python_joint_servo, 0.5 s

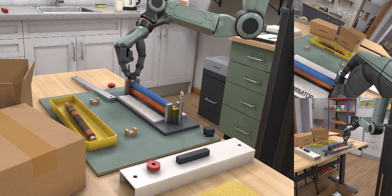R joints 14 2 101 31 -77 -30, 559 18 105, -5 23 -97, 94 35 3, 11, tips 20 35 148, 21 76 150, 8 54 76, -13 52 67. Torso joints 769. Base. Camera 714 1079 421, -19 -91 -36, -98 18 5
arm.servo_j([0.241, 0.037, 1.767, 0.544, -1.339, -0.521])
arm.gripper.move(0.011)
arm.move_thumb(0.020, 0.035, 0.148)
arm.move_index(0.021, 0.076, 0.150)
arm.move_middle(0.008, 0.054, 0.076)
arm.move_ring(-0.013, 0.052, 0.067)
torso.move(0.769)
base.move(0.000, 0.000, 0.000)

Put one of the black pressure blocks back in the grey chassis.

arm.servo_j([0.158, -0.014, 1.835, 0.394, -1.254, -0.508])
arm.gripper.move(0.000)
arm.move_thumb(0.024, 0.059, 0.140)
arm.move_index(0.025, 0.053, 0.142)
